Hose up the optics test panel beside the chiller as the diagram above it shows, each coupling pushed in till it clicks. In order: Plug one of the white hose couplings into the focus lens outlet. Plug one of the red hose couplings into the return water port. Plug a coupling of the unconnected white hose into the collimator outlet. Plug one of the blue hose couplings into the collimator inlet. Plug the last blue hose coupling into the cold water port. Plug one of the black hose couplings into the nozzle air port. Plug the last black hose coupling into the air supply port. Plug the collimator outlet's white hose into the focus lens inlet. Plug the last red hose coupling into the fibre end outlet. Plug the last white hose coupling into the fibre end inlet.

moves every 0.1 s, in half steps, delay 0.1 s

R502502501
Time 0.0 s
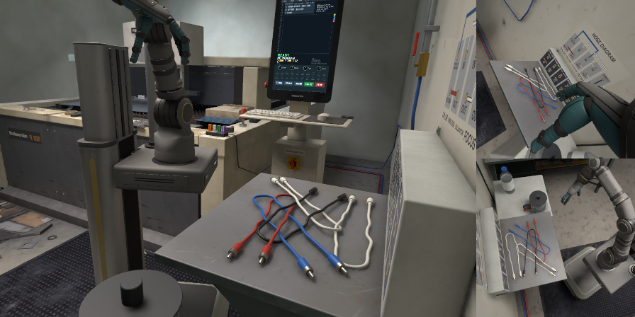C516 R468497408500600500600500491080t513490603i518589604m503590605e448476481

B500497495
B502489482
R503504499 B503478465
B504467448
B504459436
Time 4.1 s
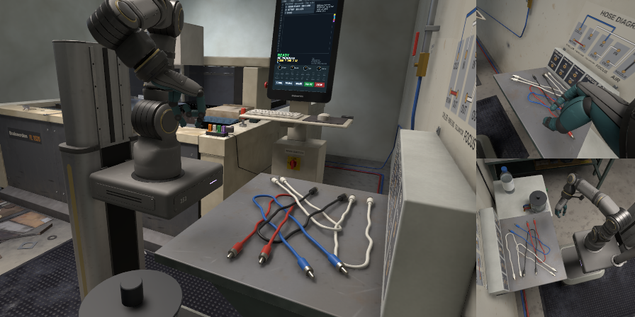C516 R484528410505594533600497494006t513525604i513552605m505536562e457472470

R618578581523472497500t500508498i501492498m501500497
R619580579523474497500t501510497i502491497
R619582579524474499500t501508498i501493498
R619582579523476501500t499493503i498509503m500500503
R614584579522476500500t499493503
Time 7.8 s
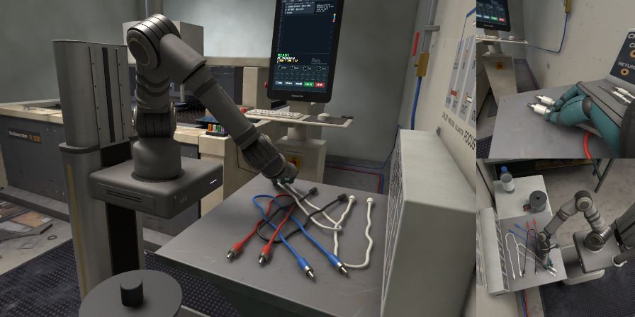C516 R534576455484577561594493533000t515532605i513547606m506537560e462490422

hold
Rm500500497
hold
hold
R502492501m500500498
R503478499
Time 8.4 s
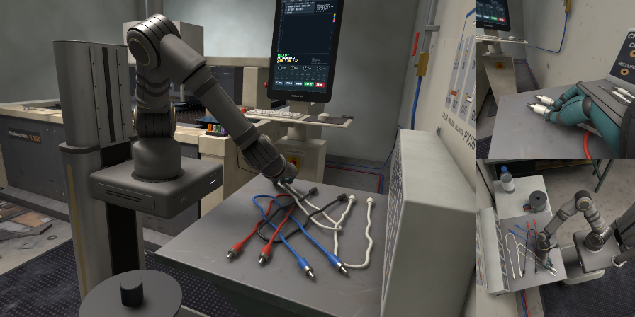C516 R534576455484578561594493533000t515532605i515547606m506537556e462490422

R504462495t499514495i501487495m500500498
R504452491t498510497i500491497m500501498
R505452489t498508497i500492497m500501500
R504456491m500500501
R502472494
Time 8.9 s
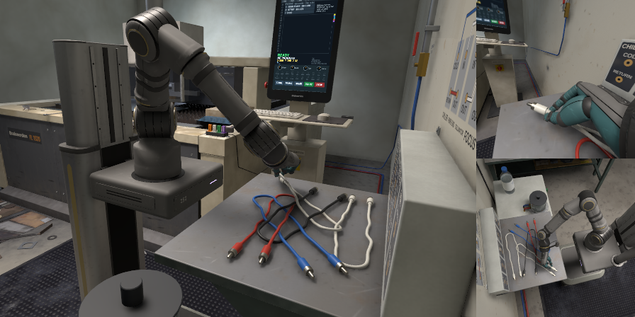C516 R535568454484578561594493533000t514532605i513547606m506538553e461486426

R502486496
hold
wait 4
R501504498
R501506498
hold
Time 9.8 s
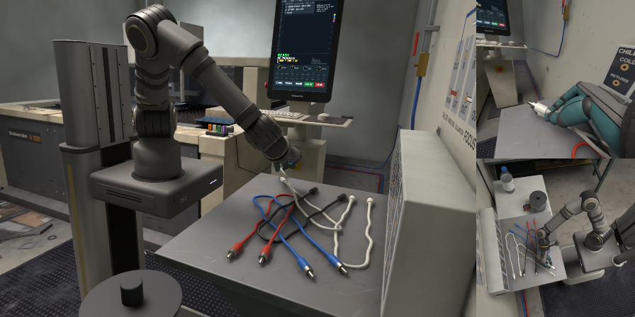C516 R535565453484578561594493533000t514531605i513547606m506537554e460485428

hold
hold
R503486497497506503500
R504472495494512508500
R507460494488526519500
R507462494485536526500
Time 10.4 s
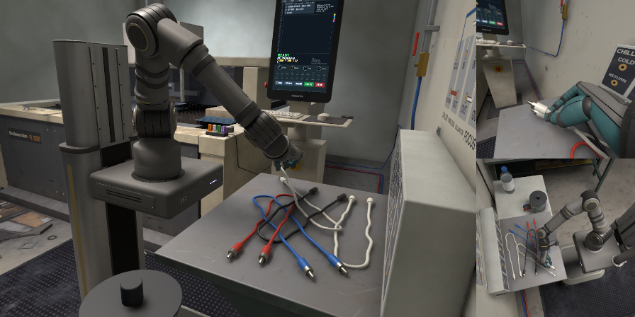C516 R536563453485578561595495531000t514531605i513547606m506537554e459483430

R510466491481546533500
R509470489482552536500
R512472483484554539500
R509476478488556538500
R511480474491558537500
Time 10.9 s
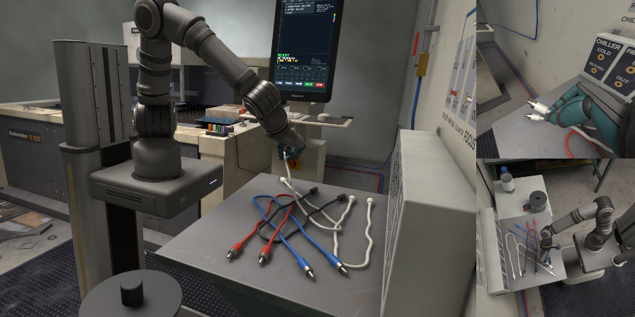C516 R537556451485582556598518500000t514532605i513547606m506537554e458474449

R510482467493560536500
R510486461497562533500
R510488456500564530500
R509494449501568524500
R507496442501570518500
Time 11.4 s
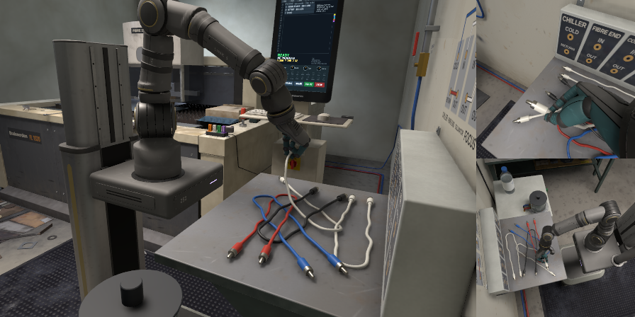C516 R539552444488581558582541460000t514532605i513547606m506537554e458473456

R505500437500570511500
R506502431498570504500
R505506426494570498500
R505512422488568493500t499509497i501491497m500500501
R507516418482566490500
